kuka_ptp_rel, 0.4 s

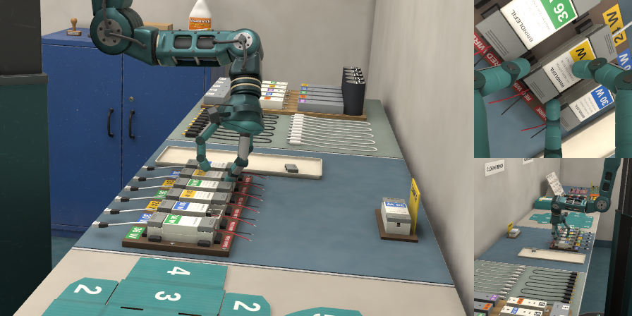R joints 41 -1 95 -34 -84 -128, 243 -227 51, -21 15 -97, 13 98 12, 53, tips 0 -37 152, 28 16 151, -32 18 152. Torso joints 828. Base. Camera -401 -1351 462, 49 82 -28, 86 -50 5

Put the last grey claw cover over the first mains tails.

PTP_REL {A1 0.01, A2 -0.03, A3 1.11, A4 0.06, A5 -0.89, A6 -0.61}
GRIP(56.1)
SET_thumb({thumb_x 0.0, thumb_y 1.1, thumb_z -0.3})
SET_index({index_x 1.0, index_y 1.0, index_z 0.6})
SET_middle({middle_x 0.5, middle_y -1.1, middle_z -0.5})
